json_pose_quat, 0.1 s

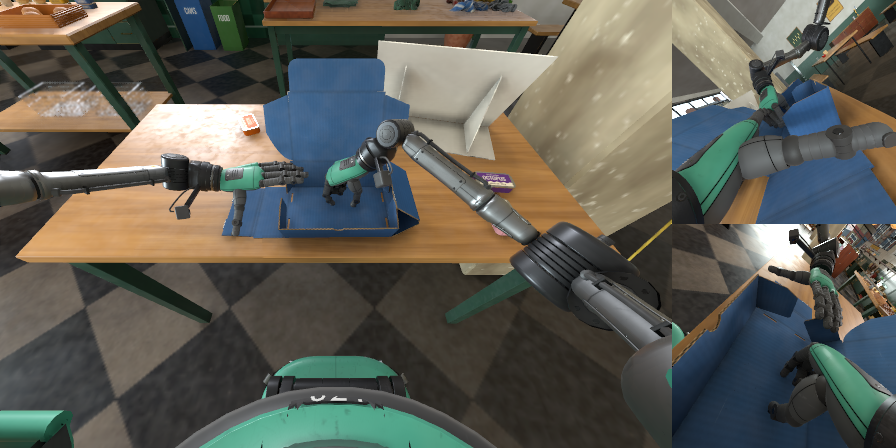R 530 -15 817, 0 -4 -100, 14 99 -3, 26, tips 15 17 125, 17 71 124, 6 44 74, -10 40 66, -22 39 60. L 527 151 826, 13 -52 -84, -5 84 -53, 96, tips 118 5 49, 21 -146 93, 5 -156 99, -22 -142 100, -40 -121 88. Base. Head 0 46. Camera 141 0 1262, 58 0 -81, 0 -100 0
{"right": {"position": [0.530, -0.015, 0.817], "rotation": [0.003, 0.070, 0.997, -0.017], "gripper": 0.026, "thumb": [0.015, 0.017, 0.125], "index": [0.017, 0.071, 0.124], "middle": [0.006, 0.044, 0.074], "ring": [-0.010, 0.040, 0.066], "little": [-0.022, 0.039, 0.060]}, "left": {"position": [0.527, 0.151, 0.826], "rotation": [0.053, -0.044, 0.959, -0.276], "gripper": 0.096, "thumb": [0.118, 0.005, 0.049], "index": [0.021, -0.146, 0.093], "middle": [0.005, -0.156, 0.099], "ring": [-0.022, -0.142, 0.100], "little": [-0.040, -0.121, 0.088]}, "base": [0.000, 0.000, 0.000], "head": [-0.001, 0.801]}

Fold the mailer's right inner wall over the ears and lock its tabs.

{"right": {"position": [0.529, -0.020, 0.806], "rotation": [-0.003, 0.069, 0.997, -0.036], "gripper": 0.021, "thumb": [0.015, 0.016, 0.124], "index": [0.018, 0.061, 0.123], "middle": [0.006, 0.044, 0.075], "ring": [-0.010, 0.040, 0.065], "little": [-0.021, 0.039, 0.059]}, "left": {"position": [0.528, 0.151, 0.825], "rotation": [0.052, -0.044, 0.959, -0.275], "thumb": [0.118, 0.007, 0.048], "index": [0.021, -0.146, 0.094]}}
